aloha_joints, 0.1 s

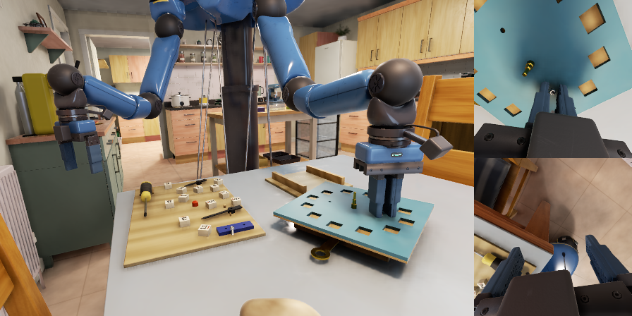R joints -8 28 83 0 -111 7, 590 -148 103, 0 0 -100, 0 -100 0, 94. L joints 39 33 66 0 -99 166, 507 561 53, 0 0 -100, -42 91 0, 14. Torso joints 655. Base. Camera 1005 506 267, -88 -42 -24, -42 91 -5
[0.680, 0.576, 1.149, -0.001, -1.722, 2.891, 0.15, -0.132, 0.494, 1.442, -0.001, -1.936, 0.130, 1.00, 0.655, 0.000, 0.000, 0.000]

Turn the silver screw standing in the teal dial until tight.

[0.680, 0.576, 1.149, -0.001, -1.722, 2.889, 0.00, -0.132, 0.494, 1.443, -0.001, -1.936, 0.130, 1.00, 0.655, 0.000, 0.000, 0.000]
